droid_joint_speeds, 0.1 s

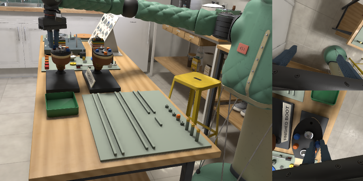R joints 97 47 -90 75 -87 96 -82, 928 -414 1012, 0 0 -100, 94 34 0, 15. L joints 4 110 11 113 115 -95 26, 564 563 1156, 0 0 -100, 0 -100 0, 110. Torso joints 564. Base. Camera 1142 788 1306, -44 -81 -39, -89 45 7

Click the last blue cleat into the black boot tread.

[-0.04, 0.01, 0.00, 0.03, -0.02, -0.04, 0.02, 0.93, 0.00, 0.00, 0.00, 0.00, 0.00, 0.00, 0.00, 0.00, 0.000, 0.000, 0.000, 0.00]
